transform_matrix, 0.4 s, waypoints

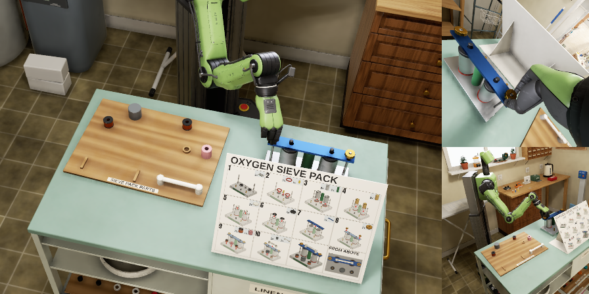R 580 -277 149, 0 0 -100, 90 -43 0, 9, tips 26 30 124, 15 64 124, 7 44 66, -10 40 59. Base. Camera 1391 -1108 1500, -49 39 -78, 58 81 4
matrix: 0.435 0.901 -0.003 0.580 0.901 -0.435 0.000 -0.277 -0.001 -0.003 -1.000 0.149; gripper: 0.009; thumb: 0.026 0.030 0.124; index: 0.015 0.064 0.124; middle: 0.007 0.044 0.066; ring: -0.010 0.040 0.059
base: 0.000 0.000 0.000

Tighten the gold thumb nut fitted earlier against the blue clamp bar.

matrix: 0.437 0.900 -0.001 0.581 0.900 -0.437 0.001 -0.278 0.001 -0.001 -1.000 0.150; gripper: 0.015; thumb: 0.027 0.025 0.124; index: 0.015 0.068 0.125; ring: -0.010 0.040 0.060
